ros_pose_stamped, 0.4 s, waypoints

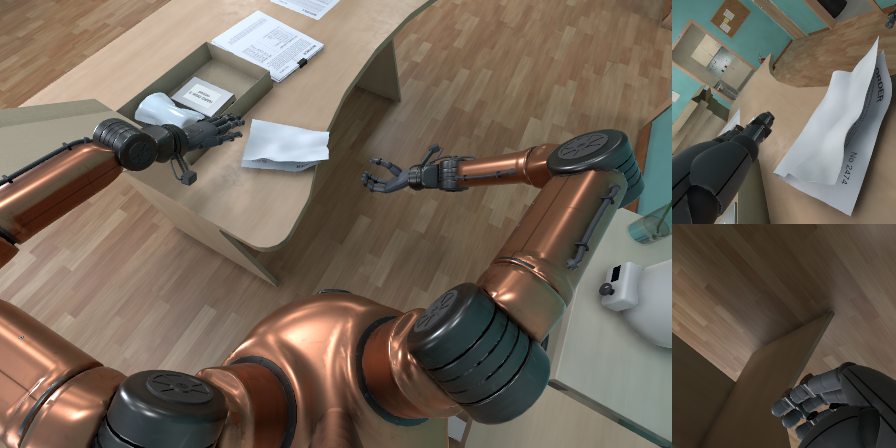R 506 -239 713, 67 73 14, -10 27 -96, 40, tips 13 13 104, 17 65 105, 3 66 105, -10 66 102. L 555 115 833, 15 -15 -98, -65 73 -21, 25, tips 47 -87 63, 23 -120 81, 4 -128 85, -15 -122 82. Camera 41 -16 1402, 43 -12 -90, -26 -97 0
right_pose: {position: {x: 0.5060, y: -0.2385, z: 0.7133}, orientation: {x: -0.576, y: 0.312, z: -0.180, w: 0.733}}
right_gripper: {position: 0.0396}
right_thumb: {thumb_x: 0.0128, thumb_y: 0.0133, thumb_z: 0.1041}
right_index: {index_x: 0.0172, index_y: 0.0652, index_z: 0.1054}
right_middle: {middle_x: 0.0034, middle_y: 0.0658, middle_z: 0.1050}
right_ring: {ring_x: -0.0104, ring_y: 0.0658, ring_z: 0.1025}
left_pose: {position: {x: 0.5548, y: 0.1148, z: 0.8329}, orientation: {x: -0.357, y: 0.928, z: -0.097, w: 0.042}}
left_gripper: {position: 0.0247}
left_thumb: {thumb_x: 0.0468, thumb_y: -0.0870, thumb_z: 0.0626}
left_index: {index_x: 0.0225, index_y: -0.1202, index_z: 0.0811}
left_middle: {middle_x: 0.0035, middle_y: -0.1284, middle_z: 0.0855}
left_ring: {ring_x: -0.0148, ring_y: -0.1219, ring_z: 0.0819}

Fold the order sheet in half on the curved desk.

right_pose: {position: {x: 0.4716, y: -0.2358, z: 0.7121}, orientation: {x: -0.644, y: 0.197, z: -0.127, w: 0.728}}
right_thumb: {thumb_x: 0.0128, thumb_y: 0.0134, thumb_z: 0.1049}
right_middle: {middle_x: 0.0034, middle_y: 0.0656, middle_z: 0.1050}
left_pose: {position: {x: 0.5548, y: 0.1147, z: 0.8330}, orientation: {x: -0.357, y: 0.928, z: -0.096, w: 0.042}}
left_gripper: {position: 0.0250}
left_thumb: {thumb_x: 0.0465, thumb_y: -0.0868, thumb_z: 0.0631}
left_index: {index_x: 0.0226, index_y: -0.1201, index_z: 0.0812}
left_middle: {middle_x: 0.0035, middle_y: -0.1288, middle_z: 0.0849}
left_ring: {ring_x: -0.0148, ring_y: -0.1219, ring_z: 0.0820}
